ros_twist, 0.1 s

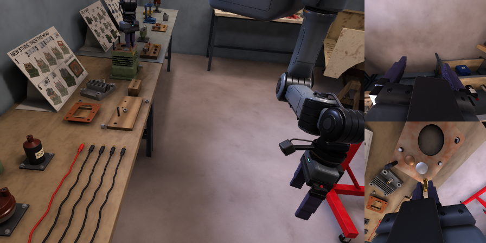R 41 -658 201, 0 0 -100, -100 6 0, 16. L 361 441 193, 12 -4 -99, 87 48 9, 94. Base. Camera 880 488 673, -63 -54 -57, -69 72 8

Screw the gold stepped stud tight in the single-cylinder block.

right_twist: {linear: {x: 0.000, y: 0.000, z: 0.000}, angular: {x: 0.00, y: 0.00, z: 2.09}}
right_gripper: {position: 0.016}
left_twist: {linear: {x: 0.000, y: 0.000, z: 0.000}, angular: {x: 0.00, y: 0.00, z: 0.00}}
left_gripper: {position: 0.094}
cmd_vel: {linear: {x: 0.000, y: 0.000}, angular: {z: 0.00}}
